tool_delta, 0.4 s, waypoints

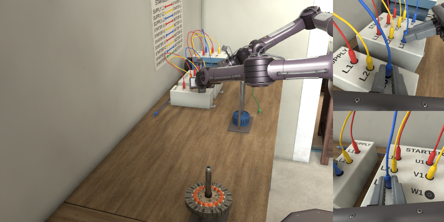R 184 565 1580, -87 49 2, 1 -1 100, 11. L 133 563 1458, 0 47 88, 100 1 0, 11. Base. Camera 667, -2 43 90, 100 5 0

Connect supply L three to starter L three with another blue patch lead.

R497501502501495500490 L494500505499495499489 B500500500
